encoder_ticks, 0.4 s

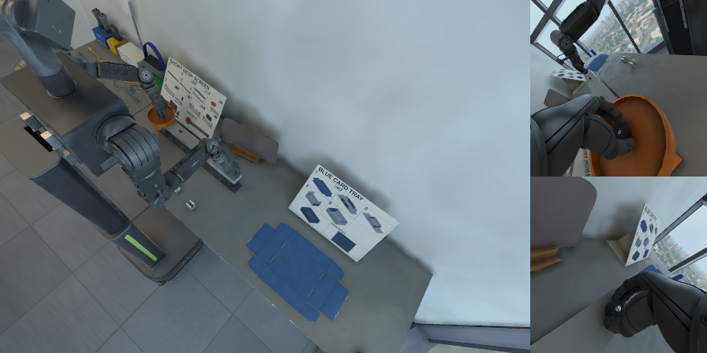R joints -6 -5 -3 96 -41 -80 76, 405 -253 137, 0 -1 -100, 35 -94 1, 26, tips 15 20 104, 21 58 106, 5 59 106, -8 36 47, -18 35 43. L joints 28 47 -56 75 98 -63 -96, 410 247 142, 0 -1 -100, 17 99 -1, 24, tips 17 -21 104, 21 -57 105, 5 -59 106, -8 -36 47, -18 -35 43. Torso joints 938. Base. Camera -64 -666 1251, 44 21 -87, 62 -78 12
1978,1994,2009,3143,1579,1141,2912,26,15,20,104,21,58,106,5,59,106,-8,36,47,-18,35,43,2371,2585,1405,2901,3159,1336,959,24,17,-21,104,21,-57,105,5,-59,106,-8,-36,47,-18,-35,43,938,0,0,2048

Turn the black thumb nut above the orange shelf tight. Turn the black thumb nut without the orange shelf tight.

1893,2290,1895,3241,1958,1401,2546,35,14,15,104,20,62,106,5,63,106,-8,35,50,-18,34,46,2207,2679,1454,3117,2819,1720,1737,32,16,-18,104,21,-61,105,5,-64,106,-8,-36,46,-18,-34,44,938,0,0,2048
